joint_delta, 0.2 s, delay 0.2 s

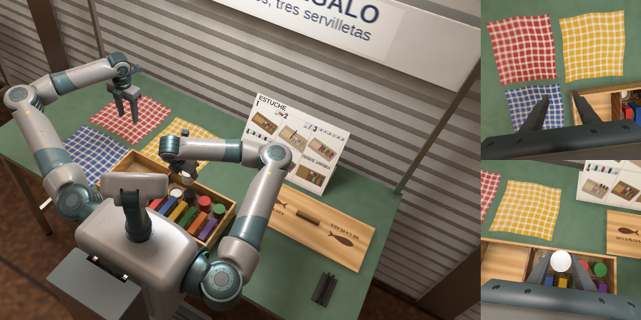R joints 96 -3 -88 115 77 -99 117, 465 132 162, 38 -1 -93, 0 -100 1, 47. L joints 115 69 -106 101 100 -95 32, 547 479 207, 0 0 -100, 0 -100 0, 60. Torso joints 694. Base. Camera -314 -412 1390, 59 26 -77, 49 -87 8

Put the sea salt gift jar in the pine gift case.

R493428481441485514516494 L500499500500501500501500 B500500500
